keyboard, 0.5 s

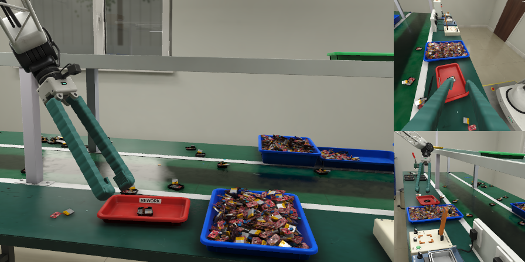R -197 301 866, 56 78 -27, -44 0 -90, 54. Camera 1136, 0 18 98, 100 -3 0

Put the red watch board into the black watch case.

> a28 r5 s5 i6 e18 j8
